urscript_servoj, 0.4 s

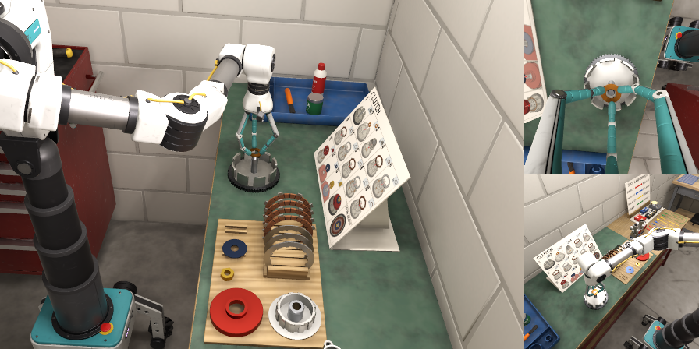R joints 72 -10 -87 69 70 -89 -77, 540 229 102, 1 -1 -100, -92 39 -1, 28, tips 0 -21 198, 19 9 199, -17 10 199. Torso joints 500. Base. Camera 531 -932 977, 2 77 -64, 100 2 7
servoj([1.2484, -0.1832, -1.5249, 1.2102, 1.2212, -1.5604, -1.3474])
rq_move(214)
set_thumb([0.000, -0.021, 0.198])
set_index([0.019, 0.009, 0.199])
set_middle([-0.017, 0.010, 0.199])
set_torso([0.500])
set_base([0.000, 0.000, 0.0000])

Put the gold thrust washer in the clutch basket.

servoj([1.2066, -0.1969, -1.5569, 1.1602, 1.1902, -1.5150, -1.3692])
rq_move(235)
set_thumb([0.000, -0.011, 0.196])
set_index([0.003, 0.002, 0.194])
set_middle([-0.003, 0.002, 0.194])
set_base([0.000, 0.000, -0.0001])
